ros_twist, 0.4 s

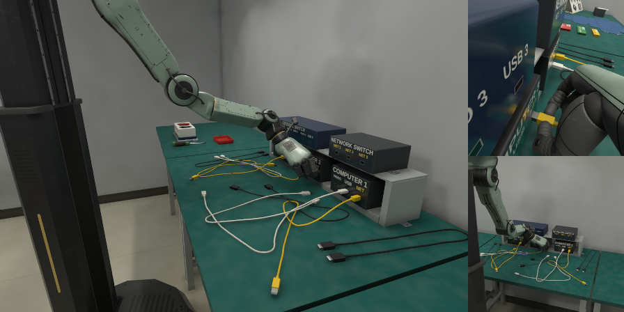R 733 52 842, 45 7 -89, 20 -98 2, 1, tips 24 41 128, 24 69 130, 8 54 76, -14 52 67. Base. Camera 392 -838 1211, 6 95 -30, 100 -7 -2

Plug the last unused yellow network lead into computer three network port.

twist: {linear: {x: 0.018, y: 0.008, z: 0.000}, angular: {x: 0.00, y: 0.00, z: 0.00}}
gripper: {position: 0.000}
thumb: {thumb_x: 0.001, thumb_y: 0.011, thumb_z: -0.007}
index: {index_x: 0.002, index_y: -0.010, index_z: -0.007}
middle: {middle_x: 0.000, middle_y: 0.000, middle_z: 0.000}
ring: {ring_x: 0.000, ring_y: 0.000, ring_z: 0.000}
cmd_vel: {linear: {x: 0.000, y: 0.000}, angular: {z: 0.000}}
